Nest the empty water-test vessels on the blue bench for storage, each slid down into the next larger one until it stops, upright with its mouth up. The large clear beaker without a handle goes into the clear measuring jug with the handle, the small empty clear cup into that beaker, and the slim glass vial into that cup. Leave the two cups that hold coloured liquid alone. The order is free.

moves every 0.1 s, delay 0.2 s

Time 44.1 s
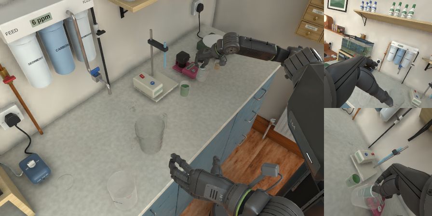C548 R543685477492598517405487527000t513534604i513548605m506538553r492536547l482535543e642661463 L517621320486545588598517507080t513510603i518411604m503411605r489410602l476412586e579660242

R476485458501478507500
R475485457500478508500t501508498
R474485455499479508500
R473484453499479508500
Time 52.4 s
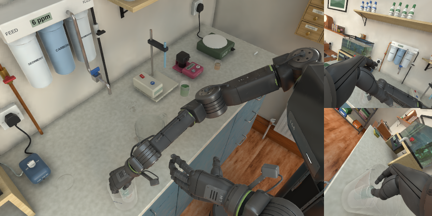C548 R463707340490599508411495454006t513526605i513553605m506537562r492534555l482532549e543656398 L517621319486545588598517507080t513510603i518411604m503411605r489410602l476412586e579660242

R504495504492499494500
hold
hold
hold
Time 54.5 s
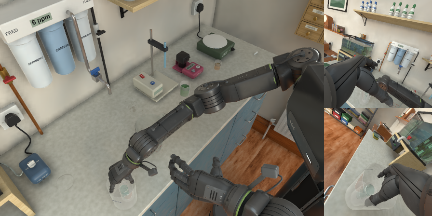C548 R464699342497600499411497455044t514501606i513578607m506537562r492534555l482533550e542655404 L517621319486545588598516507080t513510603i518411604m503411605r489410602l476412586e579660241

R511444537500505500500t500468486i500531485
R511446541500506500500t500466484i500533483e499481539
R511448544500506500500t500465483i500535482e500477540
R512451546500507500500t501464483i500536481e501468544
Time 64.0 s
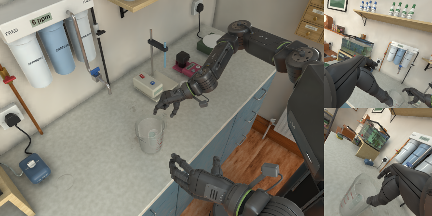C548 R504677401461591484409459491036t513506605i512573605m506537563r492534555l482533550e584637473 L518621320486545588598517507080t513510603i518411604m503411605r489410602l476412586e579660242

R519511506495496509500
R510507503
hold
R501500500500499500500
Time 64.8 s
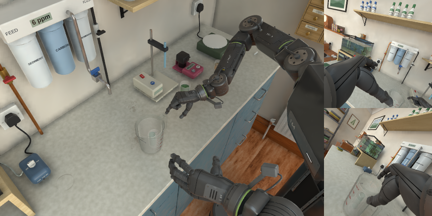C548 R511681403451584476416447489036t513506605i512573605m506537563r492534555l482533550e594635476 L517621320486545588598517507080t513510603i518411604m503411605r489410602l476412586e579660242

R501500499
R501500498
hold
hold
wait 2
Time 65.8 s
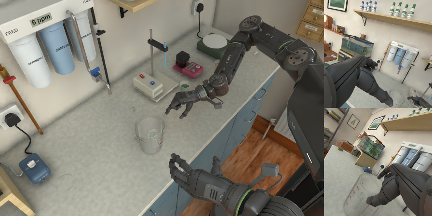C548 R511681403451584476416447489036t513506605i512573605m506537563r492534555l482533550e593636476 L517621320486545588598517507080t513510603i518411604m503411605r489410602l476412586e579660242

hold
hold
hold
hold
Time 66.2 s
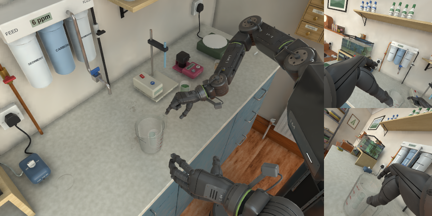C548 R511681403451584476416447489036t513506605i512573605m506537563r492534555l482533550e593636476 L517621320486545588598517507080t513510603i518411604m503411605r489410602l476412586e579660242

hold
hold
hold
hold
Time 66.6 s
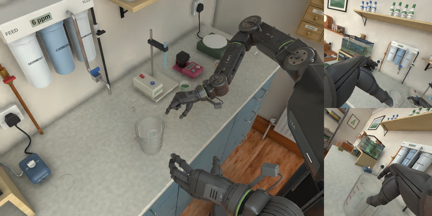C548 R511681403451584476416447489036t513506605i512573605m506537563r492534555l482533550e593636476 L517621320486545588598517507080t513510603i518411604m503411605r489410602l476412586e579660242

done
